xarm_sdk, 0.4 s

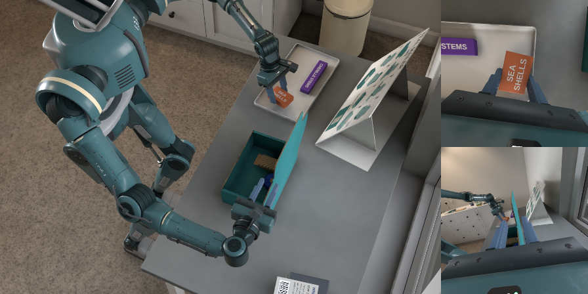R 593 -200 1038, 9 100 -4, 100 -9 -2, 30. L 485 271 831, 27 -11 -96, -38 -92 0, 51. Base. Camera 793 -904 2322, -24 51 -83, 94 35 -5
right.set_servo_cartesian([592.9, -199.6, 1038.3, -154.3, -87.4, 59.1])
right.set_gripper_position(235)
left.set_servo_cartesian([485.1, 271.0, 831.5, 179.8, -16.7, -22.5])
left.set_gripper_position(393)
base.move(0.0, 0.0, 0.0)

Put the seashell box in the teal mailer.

right.set_servo_cartesian([592.8, -199.7, 1038.3, -154.4, -87.4, 59.2])
left.set_servo_cartesian([487.1, 195.7, 898.6, 179.8, -16.8, -18.8])
left.set_gripper_position(374)
